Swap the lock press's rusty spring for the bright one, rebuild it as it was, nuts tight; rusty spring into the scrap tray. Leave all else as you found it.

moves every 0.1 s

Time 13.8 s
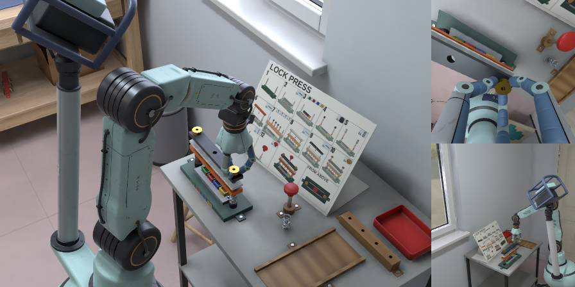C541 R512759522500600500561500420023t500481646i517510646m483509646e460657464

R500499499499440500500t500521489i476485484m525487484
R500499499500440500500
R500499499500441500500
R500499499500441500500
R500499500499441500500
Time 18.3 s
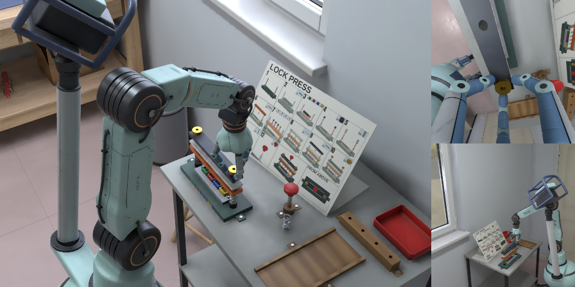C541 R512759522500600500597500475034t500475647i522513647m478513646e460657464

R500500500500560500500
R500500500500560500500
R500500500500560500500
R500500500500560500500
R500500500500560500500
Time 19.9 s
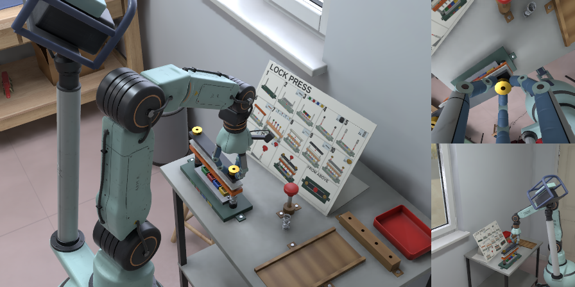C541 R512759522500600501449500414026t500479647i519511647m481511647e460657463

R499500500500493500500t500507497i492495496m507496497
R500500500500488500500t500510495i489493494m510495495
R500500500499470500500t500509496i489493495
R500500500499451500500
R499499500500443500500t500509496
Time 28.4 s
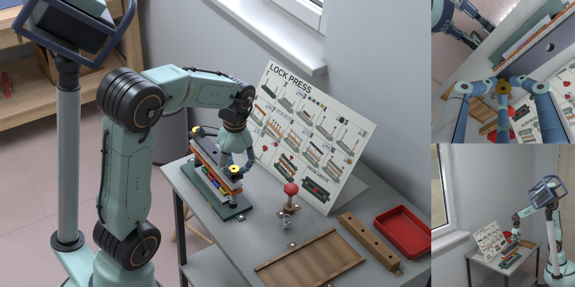C541 R512758522500600500555500583024t500481646i518510646m483509646e460657463

R500499500500440499500
R500499500500442499500
R500499500499441500500
R500499501499441500500
R500499501500442500500
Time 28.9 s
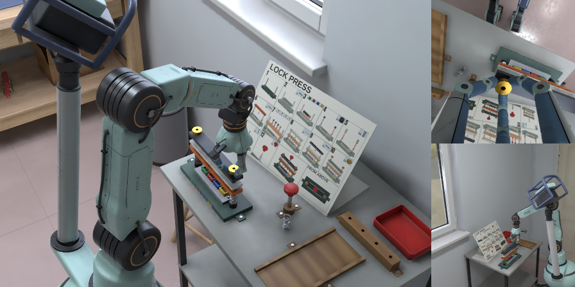C541 R512758522500600500450500587023t500481646i518510646m483509646e460657463

R500499500500441500500
R500499500500442500500
R500499500500442500500
R500499500500440500500
R499499500500440500500
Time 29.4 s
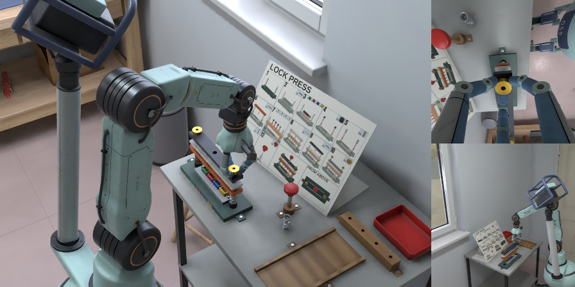C541 R512758522500600500400500494023t500481646i518510646m483509646e460657463

R499499500500446500500
R500499500500467499500
R500499500500488499500
Rt500508496i490492495m512496494
Rt500507497i492494496m510497495
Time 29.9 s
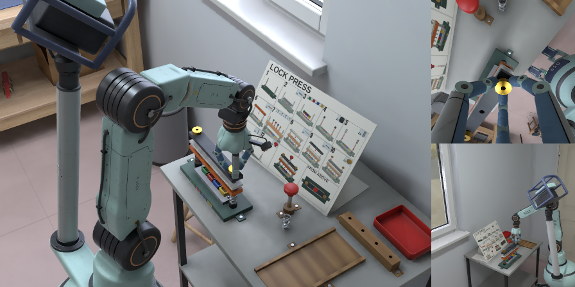C541 R512758522500600500416500445024t500481646i518510646m483510646e460657463

hold
Rm510496496
hold
R499499500
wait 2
R500499499500501501500t500505498i493496497m507497497
R500499499500507501500t500502499i498499499m502499499
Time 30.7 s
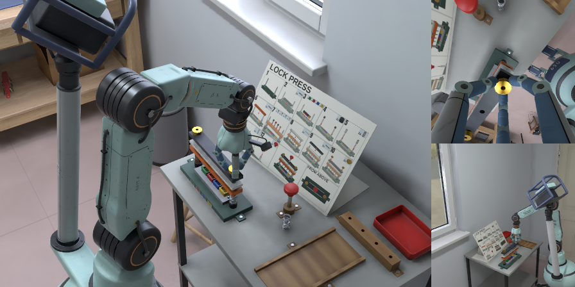C541 R512758522500600500415500447024t500480646i518510646m483510646e460657463

R499499500500527500500t500499500i501501500m499501500
R499499500500548500500t500497500i503502500m497502500
R500499500500557500500t500497500i503502500
R500500500500558500500i502501500
R500500500500559500500t500499500i501501500
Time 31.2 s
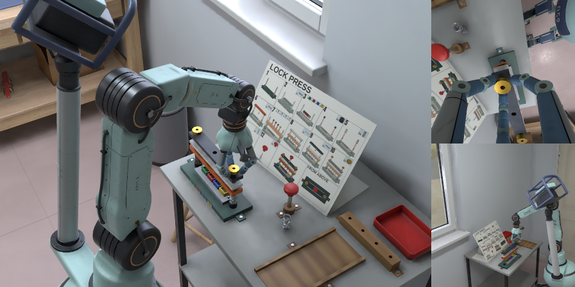C541 R512758522500600500407500536032t500476646i522511646m480512646e459657463

R500500500500559500500t500499500m498501500
R500500500500559500500t500499500i500501500
R500500500500560500500t500499500
R500500500500560500500
R500500500500559500500
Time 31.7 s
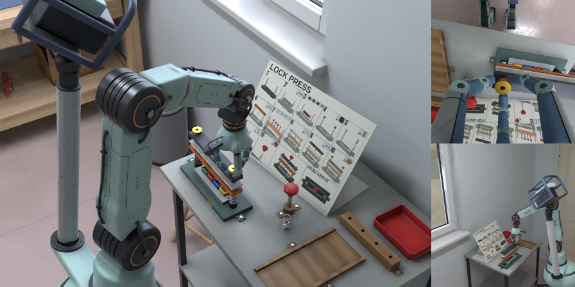C541 R512758522500600500491500600034t500475647i522512646m478513647e459657463

R500500500500559500500
R500500500501560500500
R500500500501560500500
R500500500500560500500
R501500500500559500500
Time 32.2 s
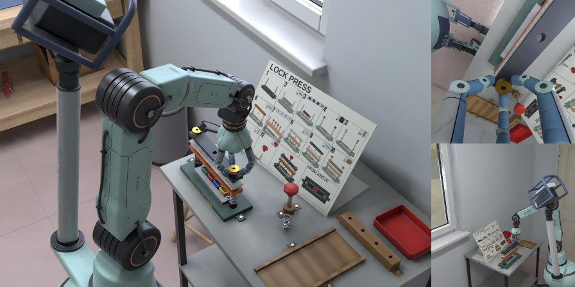C541 R512758522500600500586500551034t500475647i522512646m478513647e459657463

R501500500500559500500
R500500500501560500500
R500500500501559500500
R500500500500559500500
R500500500500559500500
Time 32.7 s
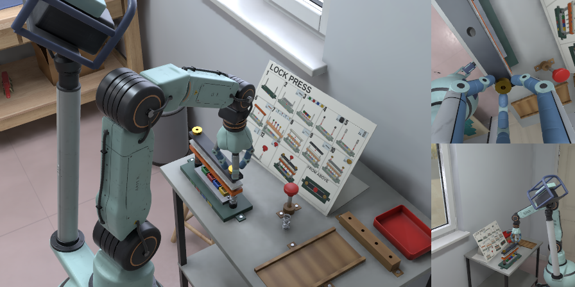C541 R512758522500600500589500455034t500475647i522512646m478513647e460657463

R500500500500559500500
R500500500500559500500
R500500500501559500500
R499500500501560500500
R499500500500560500500
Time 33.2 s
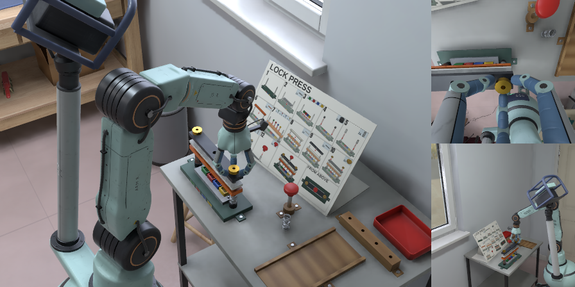C541 R512758522500600500488500401034t500475647i522512646m478513647e459657463

R500500500500555500500
R500500500500535500500
R500500500500513500500
hold
hold
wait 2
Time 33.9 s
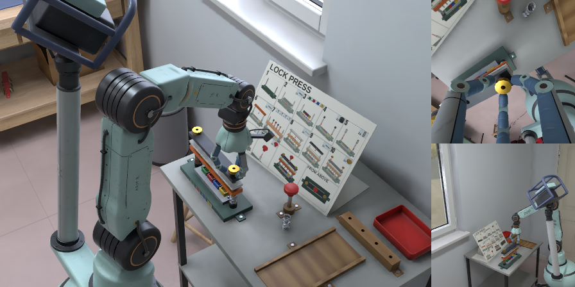C541 R512758522500600500448500415034t500475647i522512646m478513647e459657463

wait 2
R500501500
hold
R500500500
hold
Rt500505500i496498500m504497500
R500500500500498500500
R500500500500497500500t500505500i496498500m504497500
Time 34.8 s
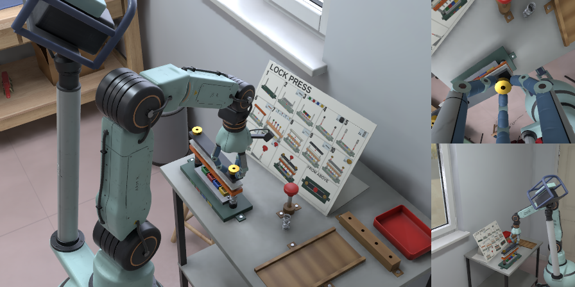C541 R512758522500600500448500414030t500477647i520511647m480512647e459657463

R500500500500496500500t500505500i496498500m504497500
R500500500500495500500t500501499i498499499m501499499
R500500500500492500500t500505498i494496497m507497497
R500500500500479500500t500509496i489493494m512494494
R500500500500460500500t500511495i487491493m514493493
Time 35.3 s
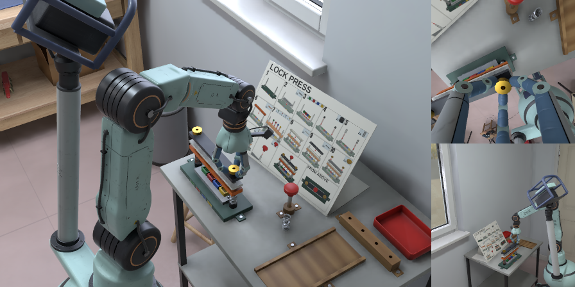C541 R512758522500600500460500408025t500480647i518511646m482510646e459657463

R500500500500446500500
R500500500500442500500
R500499500500442500500
R500499500500442500500
R500500500500441500500
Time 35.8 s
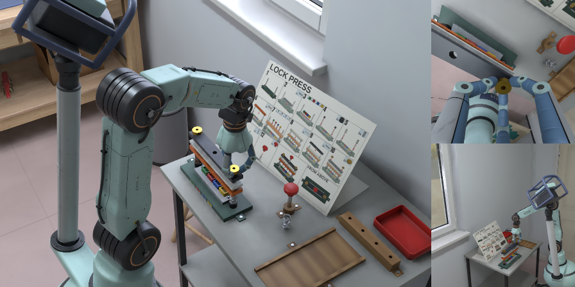C541 R512758522500600500565500424023t500481646i517511646m483510646e459657463

R500499500500442500500
R500499500500442500500
R500500501500441500500
R499499500500441499500i488490494
R499499500500442499500
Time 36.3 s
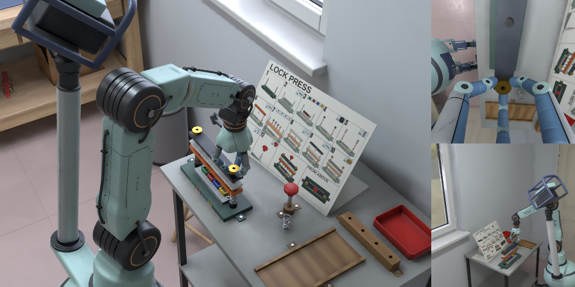C541 R512758522500600500598500522023t500481646i517511646m483510646e459657463

R500500500499440500500
R500500500499442500500
R499499500500442500500
R499499500500442500500
R499500500499442500500i489489493
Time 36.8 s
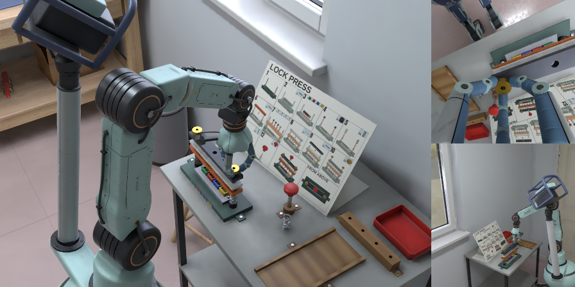C541 R512758522500600500525500597023t500481646i517511646m483510646e459657463

R499500500499441500500
R500499500500442500500
R500499500500441500500
R500500500500440500500
R500500500500441500500
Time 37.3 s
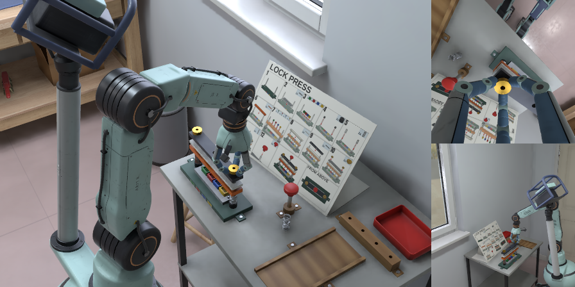C541 R512758522500600500432500573023t500480646i517510646m483510646e459657463

R500499499500442500500
R500499499500442499500
R500500500500442499500
R500499500500442500500
R500499500500454500500
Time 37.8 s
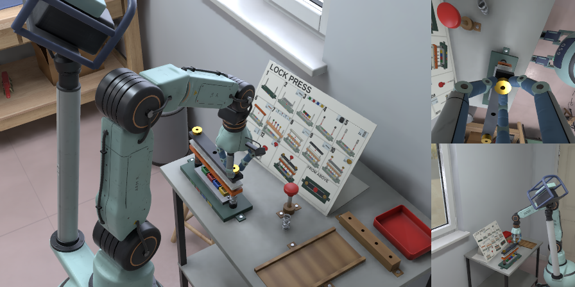C541 R512758522500600500407500462023t500480646i517510646m483510646e459657463

R500500500500478500500
hold
hold
R500499500500502500500t500508497i492492496m509495496
R500499500500507500500t500503499i497497499m503498499
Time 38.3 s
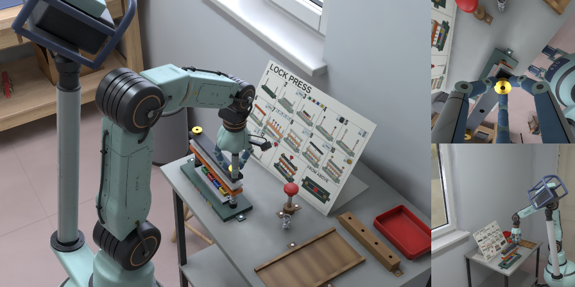C541 R512758522500600500416500446023t500480646i517509646m483510646e459657463

R500500500500526500500t500499500i501501500m499500500
R500500500500546500500t500497500i502502500m497501500
R500500500500555500500t500496500i503502500m497501500
R500500500500557500500i502502500
R500500500500557500500
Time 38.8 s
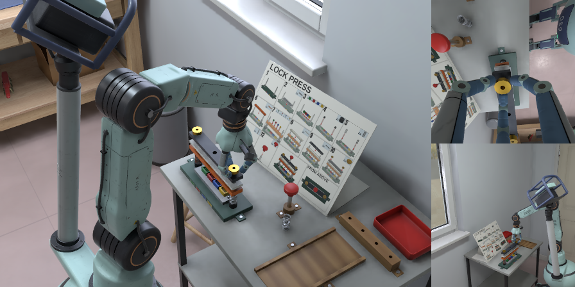C541 R512758522500600500403500522031t500476647i521511647m480511646e459657463

R500500500500557500500i501501500m498501500
R500500500500558500500
R500500500500558500500
R500500500500558500500
R500500500501556500500
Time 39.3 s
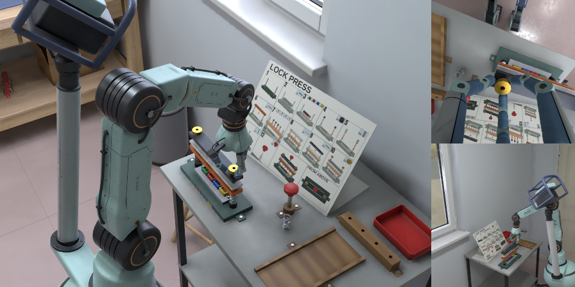C541 R512758522500600500473501596034t500475647i521512647m479512646e459657463

R500500500501557500500
R500500500500558500500
R501500500500557501500
R501500500501557500500
R500500500500556500500
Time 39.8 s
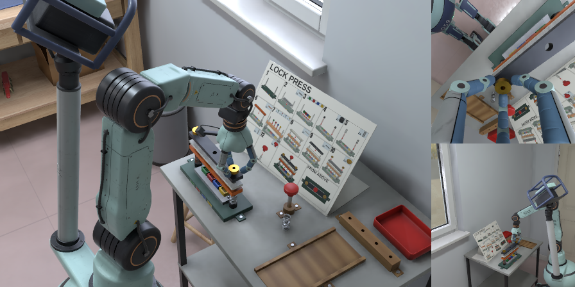C541 R512758522500600500572500569034t500475647i521512647m479512646e459657463

R499500500500556500500
R500500500500557500500
R500500500501557500500
R500500500501557500500
R500500500500553500500
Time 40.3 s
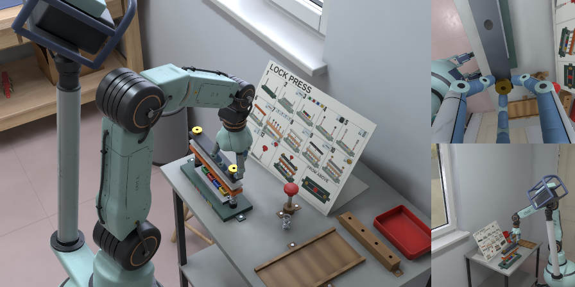C541 R512758522500600500596500471034t500475647i521512647m479512646e459657463

R500500500500534500500
R500500500500512500500
hold
hold
R500500500500498500500t500505500i495497500m504498500
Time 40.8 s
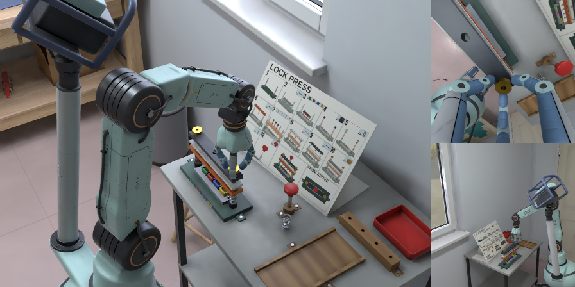C541 R512758522500600500582500443034t500475647i521512647m479512646e459657463

R500500500500497500500
R500500500500497500500t500505500m504498500
R500500500500496500500t500505500i499500500m504498500
R500500500500493500500t500503499i496498498m503498499
R500500500500488500500t500506497i491494495m508495496
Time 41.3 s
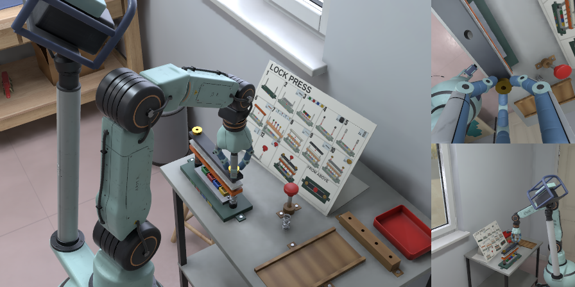C541 R512758522500600500587500450026t500480647i518511647m481511647e459657463

R500500500500471500500t500509495i486491493m513493493
R500500500500454500500t500507496i490493495m510496495
R500500500500445500500t500507497
R500499500500444500500t500508497i489492495m511496495
R500499500500444500500t500509496i488491494m513495494
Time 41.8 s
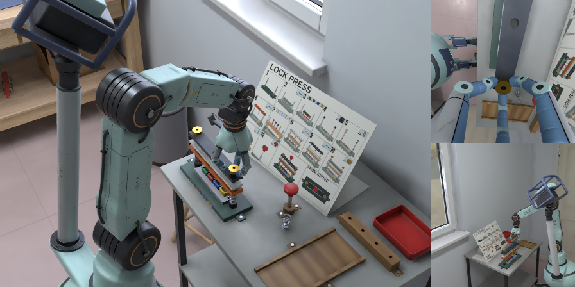C541 R512758522500600500596500529024t500481646i517511646m482510646e459657463

R500500500500444500500t500510496i487490493m514494493
R500500500500444500500
R500499501500445500500
R499499501499444500500m514495494
R499500500499444499500
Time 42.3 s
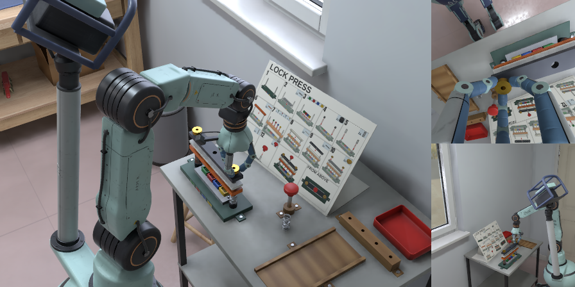C541 R512758522500600500523500597024t500481646i517510646m482509646e460657463

R499500500500444500500
R499499500500444500500
R500499500500444500500
R499500500500443500500
R499500500500445500500
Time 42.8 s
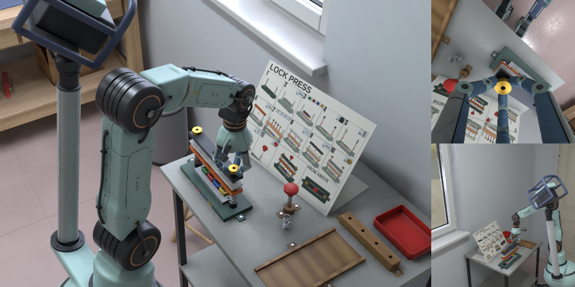C541 R512758522500600500427500568024t500481646i517510646m482509646e459657463

R499499500500444500500
R500499500500445499500
R500500500500445499500
R500500500500444500500
R500499500499447500500
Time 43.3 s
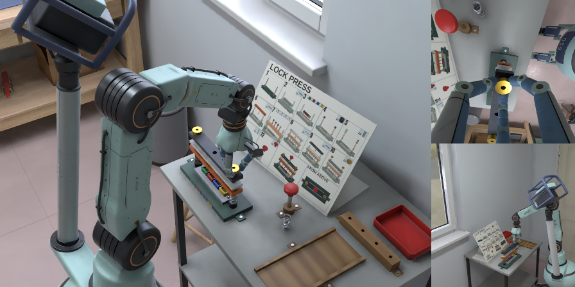C541 R512758522500600500404500471023t500481646i518509646m483510646e459657463

R500498500500468500500
R500497500500489500500
R500498499500498500500
hold
hold
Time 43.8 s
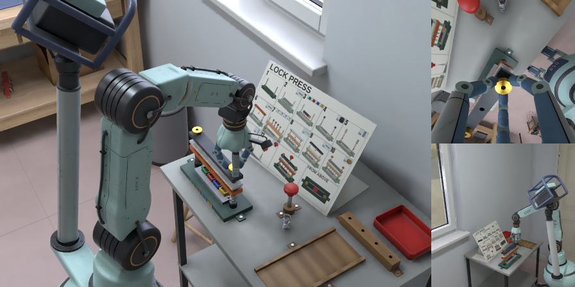C541 R512757522500600500417500445023t500481646i518509647m483510646e459657463

hold
R500496500
R501491501500503500500t500511495i486493493
R506487507500518500500
R513486514500534500500
R521495521500545500500
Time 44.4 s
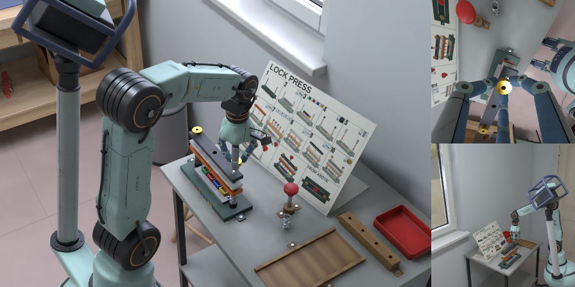C541 R514753524500600500408500461023t500481646i518510647m483510646e460657464

R526507526500551500500
R528516527500554500500
R526521525500555500500
R522528522501556500500
R518533518501554499500
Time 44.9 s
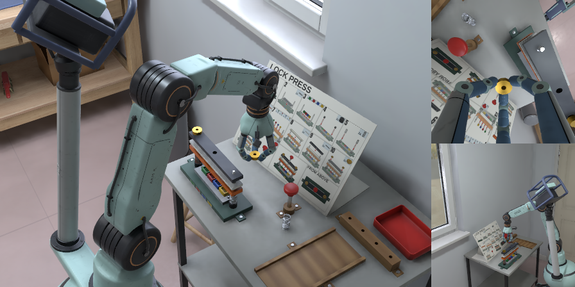C541 R528761539500600500422500563023t500481646i518510647m483510646e475663479

R514537514500555499500
R510539510500555500500
R506541507501554500500
R504541504501554499500
R503540502500553499500
